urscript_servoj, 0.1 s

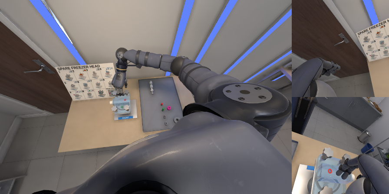R joints 57 25 -68 77 97 -87 -87, 477 -68 236, 0 1 -100, -68 73 1, 46, tips 15 17 124, 24 77 125, 6 78 125, -9 40 65, -21 39 59. L joints 15 69 29 118 75 -103 18, 414 448 536, 0 0 -100, -100 0 0, 96, tips 15 12 123, 21 -106 124, 4 -106 125, -13 -107 122, -28 -104 102. Torso joints 900. Base. Head -29 62. Camera 106 -31 792, 41 -22 -89, -48 -88 0
servoj([1.0030, 0.4389, -1.1854, 1.3503, 1.6993, -1.5236, -1.5229]) # right
rq_move(133) # right
set_thumb([0.015, 0.017, 0.124]) # right
set_index([0.024, 0.077, 0.125]) # right
set_middle([0.006, 0.078, 0.125]) # right
set_ring([-0.009, 0.040, 0.065]) # right
set_little([-0.021, 0.039, 0.059]) # right
servoj([0.2551, 1.2128, 0.5022, 2.0671, 1.3157, -1.7999, 0.3103]) # left
rq_move(0) # left
set_thumb([0.015, 0.012, 0.123]) # left
set_index([0.021, -0.106, 0.124]) # left
set_middle([0.004, -0.106, 0.125]) # left
set_ring([-0.013, -0.107, 0.122]) # left
set_little([-0.028, -0.104, 0.102]) # left
set_torso([0.900])
set_base([0.000, 0.000, 0.0000])
set_head([-0.5030, 1.0886])

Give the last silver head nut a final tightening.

servoj([1.0254, 0.3847, -1.2176, 1.2312, 1.6918, -1.6170, -1.7342]) # right
set_thumb([0.015, 0.016, 0.124]) # right
set_little([-0.021, 0.039, 0.058]) # right
servoj([0.2550, 1.2125, 0.5035, 2.0679, 1.3166, -1.8012, 0.3109]) # left
set_base([0.000, 0.000, -0.0001])
set_head([-0.5020, 1.0883])
